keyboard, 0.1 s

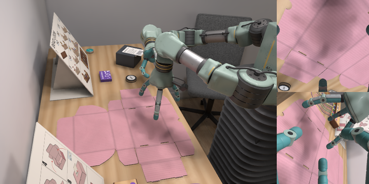R 97 511 891, 11 29 -95, -87 -43 -24, 71, tips 0 -46 146, 36 21 146, -36 21 146. L 100 562 744, -3 100 3, -16 3 -99, 142, tips 0 82 147, 71 -41 147, -71 -41 147. Base. Camera 675, 2 57 82, 100 -4 0

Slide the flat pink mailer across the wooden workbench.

R> a15 f5 s1 k1 e4 l3 z5 L> a3 f9 s5 q9
